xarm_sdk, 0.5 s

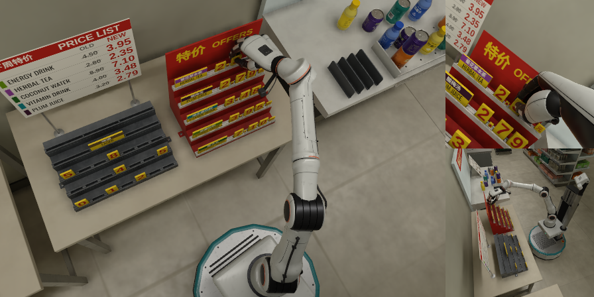R 742 -302 259, 39 3 -92, 92 4 40, 0, tips 26 76 170, 32 97 182, 5 91 182, -13 47 96, -28 47 89. Base. Camera 223 278 1353, 24 -28 -93, -58 -81 9
arm.set_servo_cartesian([741.9, -302.5, 259.4, 156.7, -0.6, 92.6])
arm.set_gripper_position(0)
arm.move_thumb(25.6, 76.1, 169.7)
arm.move_index(31.5, 97.1, 182.0)
arm.move_middle(4.5, 91.5, 181.9)
arm.move_ring(-12.8, 46.8, 95.5)
arm.move_little(-28.0, 47.5, 89.0)
base.move(0.0, 0.0, 0.0)

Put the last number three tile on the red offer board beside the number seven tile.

arm.set_servo_cartesian([742.2, -302.0, 255.0, 155.6, -0.4, 92.6])
arm.move_thumb(24.7, 85.8, 164.9)
arm.move_index(31.2, 88.9, 180.6)
arm.move_middle(5.3, 84.1, 179.5)
arm.move_ring(-13.5, 46.4, 95.4)
arm.move_little(-26.6, 47.8, 89.1)
base.move(-0.1, -0.1, 0.0)
